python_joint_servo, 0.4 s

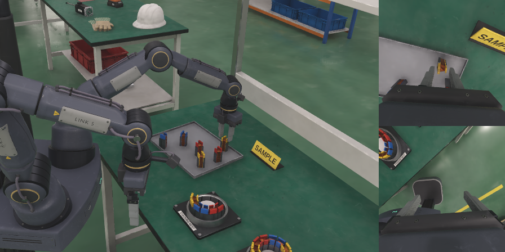R joints -11 2 -8 111 -21 70 11, 361 -260 266, 0 0 -100, 0 -100 0, 110. L joints 11 57 -16 52 -7 65 32, 610 395 76, -1 0 -100, 75 -66 -1, 37. Torso joints 530. Base. Camera 501 -1064 980, -2 86 -51, 100 5 4
right.servo_j([-0.188, 0.036, -0.137, 1.934, -0.369, 1.214, 0.188])
right.gripper.move(0.110)
left.servo_j([0.194, 1.000, -0.272, 0.916, -0.115, 1.134, 0.565])
left.gripper.move(0.037)
torso.move(0.530)
base.move(0.000, 0.000, 0.000)

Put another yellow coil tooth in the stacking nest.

left.servo_j([0.200, 1.017, -0.270, 0.920, -0.113, 1.111, 0.565])
